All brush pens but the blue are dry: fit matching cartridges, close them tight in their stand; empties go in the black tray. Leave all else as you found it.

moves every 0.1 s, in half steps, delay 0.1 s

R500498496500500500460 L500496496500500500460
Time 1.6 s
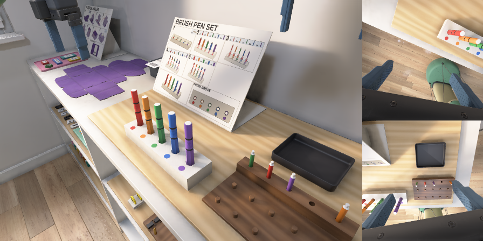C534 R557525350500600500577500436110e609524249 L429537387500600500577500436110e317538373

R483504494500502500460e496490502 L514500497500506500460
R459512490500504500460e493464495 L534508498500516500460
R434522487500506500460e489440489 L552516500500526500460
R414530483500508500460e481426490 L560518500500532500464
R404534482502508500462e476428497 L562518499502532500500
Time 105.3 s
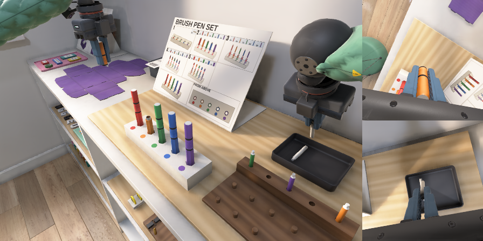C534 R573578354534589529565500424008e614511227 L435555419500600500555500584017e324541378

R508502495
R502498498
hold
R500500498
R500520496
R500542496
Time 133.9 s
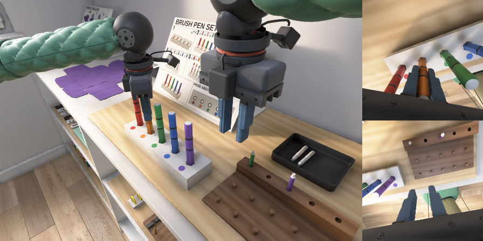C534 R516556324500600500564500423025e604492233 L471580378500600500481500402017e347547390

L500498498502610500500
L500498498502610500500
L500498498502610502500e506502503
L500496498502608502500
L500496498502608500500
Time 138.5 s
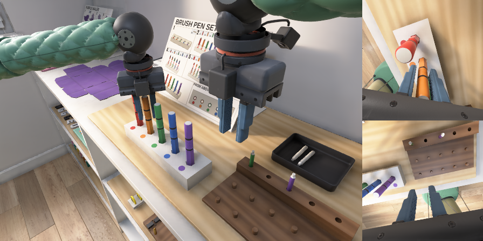C534 R516556324500600500564500423025e604492233 L471580378500600500599500515026e347544390

hold
hold
hold
L500498496502546500494
L500498496502594500500e506502501
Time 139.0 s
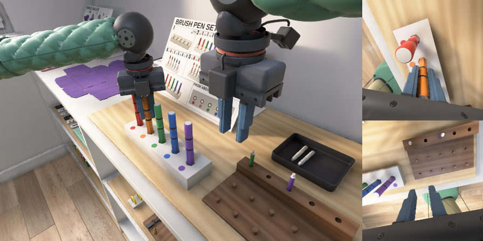C534 R516556324500600500564500423025e604492233 L471580378500600500599500511017e347544390

L500498496500610500500
L500498498500608502500
L500498498500608502500
L500498496500610502500e511506505
Re503508512 L500500496500610502500
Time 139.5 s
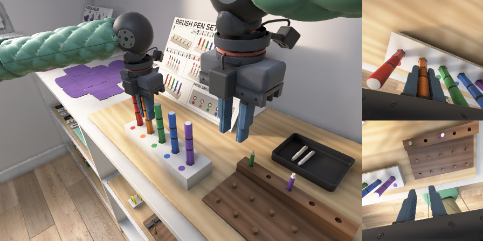C534 R516556324500600500564500423025e604492233 L471581378500600500560500420017e347546390

L500500498500608500500e508508503
L500500498500608500500
L500500498500608502500
L500500498502610502500e506506503
L500500498502610500500
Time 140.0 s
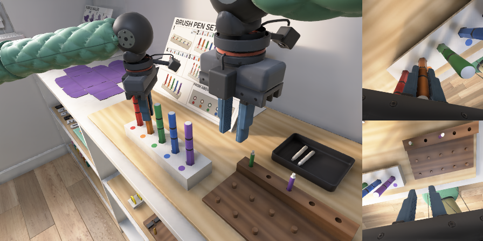C534 R516556324500600500564500423025e604492234 L471581378500600500461500408017e347547390

L500500498500610500500
L500500498500612502500e506504503
L500500498502608500500
L500500498502610500500
L500500498502612502500
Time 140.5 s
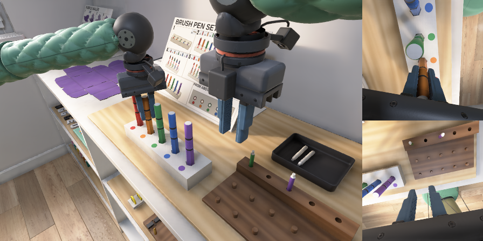C534 R516556324500600500564500423025e604494233 L471581378500600500401500487017e348549390

L500500498502612500500e508508503
L500502498500610500500
L500502498500608500500e504502502
L500502498502612500500
L500500498502604500500
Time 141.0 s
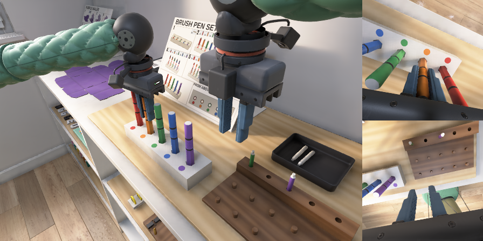C534 R516556324500600500564500423025e604493234 L471581378500600500440500580017e348550391

L500500498500562502500
L500500498500522502515
hold
hold
hold
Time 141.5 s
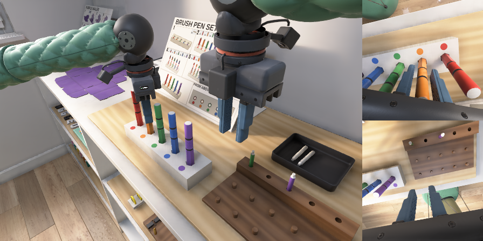C534 R516556324500600500564500423025e604493233 L470582378500600500475500597032e348551391

hold
hold
hold
L500470498
L500440498
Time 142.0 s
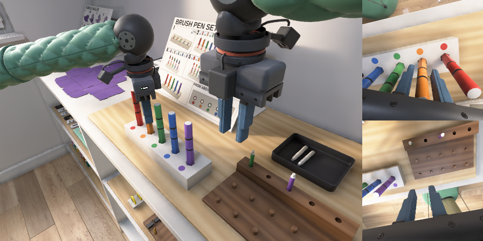C534 R516556324500600500564500423025e604493233 L470579378500600500474500597032e348550391

L502414496e515472506
L505406491e521466508
L521420472
L537446454
L543474451
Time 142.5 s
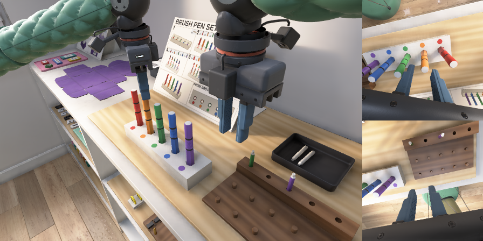C534 R516556324500600500564500423025e604493233 L475559373500600500474500597032e357541394

L536492458
L519498474
hold
hold
hold
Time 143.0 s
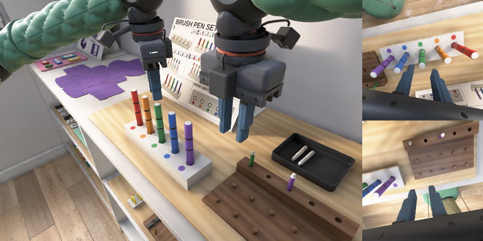C534 R516556324500600500564500423025e604493234 L479559367500600500474500597032e363541395

L501516494
L501538494
L500548496e492524501
L500550496e490518499
L500552496
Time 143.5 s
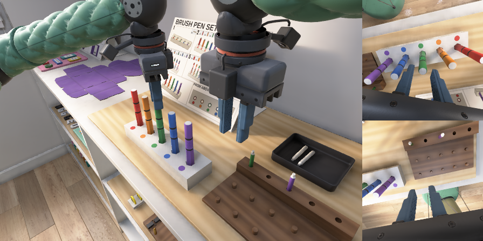C534 R516556324500600500564500423025e604492234 L480569367500600500474500597032e361544395

L500552496
L500544498
L500538498
L500522498
hold
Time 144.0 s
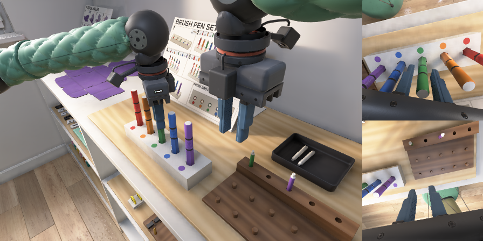C534 R516556324500600500564500423025e604493233 L479581367500600500474500597032e360549395

hold
L502496496500500500481
hold
hold
L500496498
hold
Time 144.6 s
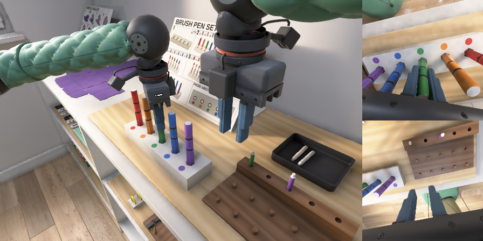C534 R516556324500600500564500423025e604493233 L480581367500600500474500597017e360549395

hold
L502496498500500500494
L502496498500484500500
L500496496502440500500
L500496496502404498500e502496500
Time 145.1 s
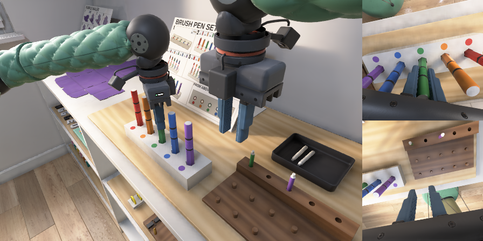C534 R516556324500600500564500423025e604493233 L480581367499600500464500593017e360549395

L500496498500392498500
L500496498500392500500e502490500
L500496498500388500500
L502496498500390500500
L500496498500390500500
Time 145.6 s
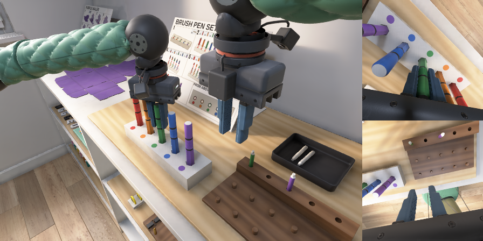C534 R516556324500600500564500423025e604493233 L480581367500600500400500508017e359547394

L500496498502388500500e504494502
L500496498502390500500
L500496498500392500500e504490500
L500498498500392500500
L500496498500388502500
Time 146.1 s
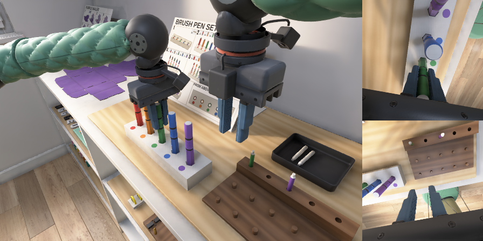C534 R516557324500600500564500423025e604493233 L480581367501600500444500417017e358545394

L500496498500390502500e504492502
L500496496500392500500
L500496496500392500500
L500496498500390500500
L500496498500392500500e504494502
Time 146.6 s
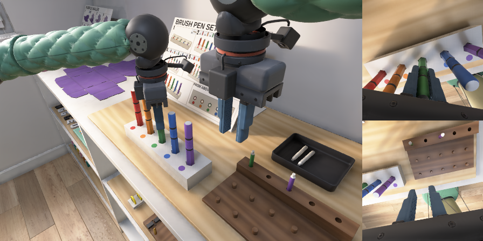C534 R516556324500600500564500423025e604493233 L480580367500600500544500410017e358543394

L500496496500392500500
L500496496500390500500e504494502
L500498496500390500500
L500498496500392500500e504490500
L500498496500390500500
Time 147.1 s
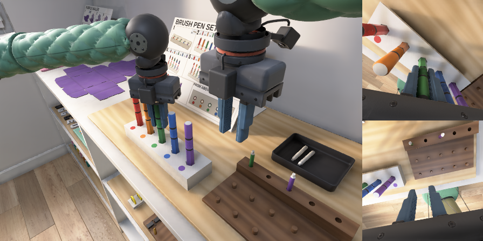C534 R516556324500600500564500423025e604493234 L480580367500600500598500482017e358540394

L500496498500390500500
L500496498498388500500
L500496496500390500500e504494502
L500496496500408500514
L502496496500452500509
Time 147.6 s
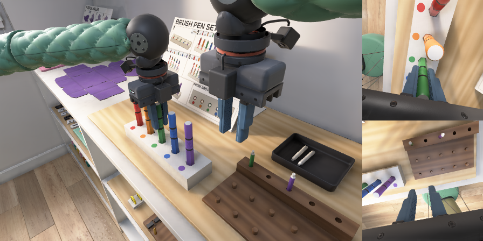C534 R516556324500600500564500423025e604492234 L480580367500600500566500575017e357538393

hold
L500496498
L500496498500518500500
L500496498500560500500e504502502
L500498498500596500500
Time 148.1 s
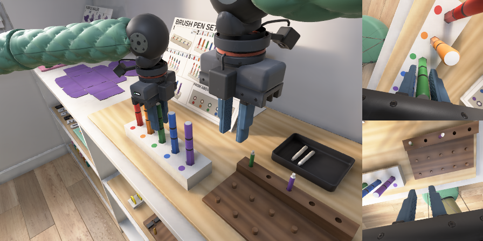C534 R516556324500600500564500423025e604493233 L480580367500600500571500570026e357538393

L500496496500606500500
L502498496500610500500
L502498498500610500500e506510503
L500496498500608500500
L500494498502608500500
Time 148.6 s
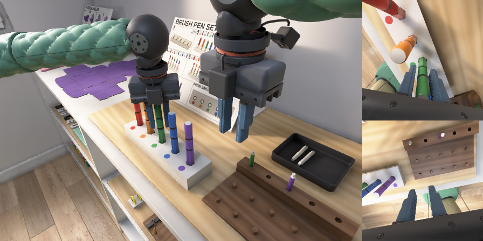C534 R516556324500600500564500423025e604493233 L480580367500600500599500484026e358540394

L500498496502608500500e506512503
L500498496500608500500
L500496498500610502500e510508503
L500498498500610502500
L502496498500610500500
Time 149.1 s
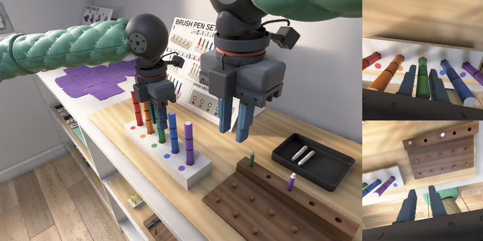C534 R516556324500600500564500423025e604493233 L479580367500600500537500407026e358543394

L502496498500612500500e506512503
L500498496500610500500
L500498496500608500500e504506502
L500498498502612500500
L500496498502608500500
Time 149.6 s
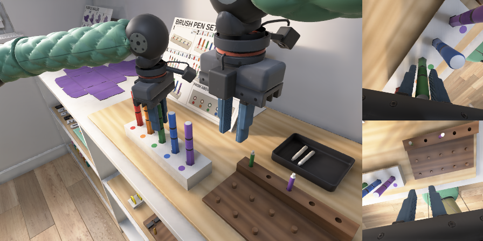C534 R516556324500600500564500423025e604493233 L480580367500600500429500430026e358545394

L500496496500608500500
L502496496500608500500e508510503
L502498498500610500500
L500498498500610500500
L500498496502610500500e504508502
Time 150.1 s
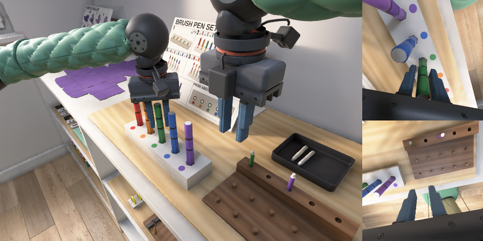C534 R516556324500600500564500423025e604493234 L480580367500600500403500526026e359548394

L500496496502608500500
L500496498500592500500
L500496498500550500500
hold
hold
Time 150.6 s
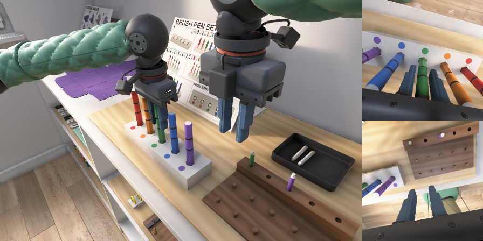C534 R516556324500600500564500423025e604493233 L479580367500600500438500578026e359549395

L502496496500500500487
hold
hold
hold
L500498498500482500500
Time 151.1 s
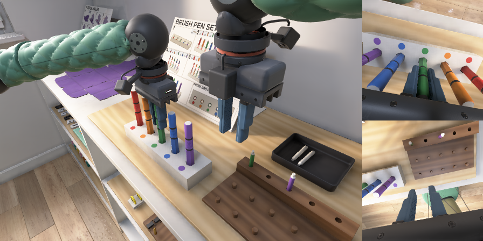C534 R516556324500600500564500423025e604493233 L480580367500600500438500578017e359549395

L500496498500440500500
L500496498500404500494e504490500
L500498498500392500500
L500496498500390500500
L500496498500392500500
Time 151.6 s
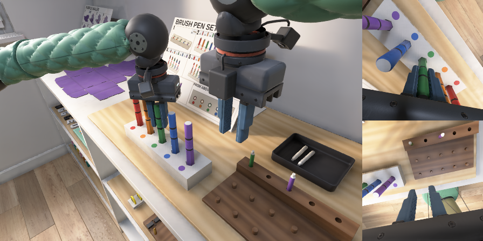C534 R516556324500600500564500423025e604493233 L480580367501600500400501496017e359547394

L500496498500392502500e504490502
L500496496500392502500
L500498496502390500500
L500498498500392500500
L500496498500390500500e506496501
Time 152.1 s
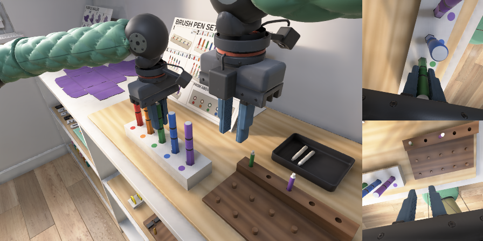C534 R516556324500600500564500423025e604493233 L480580367500600500453500412017e358545394

L500496498500390500500
L500498496500390500500e504488500
L500498496500392500500
L500496498500392500500
L500496498500392500500
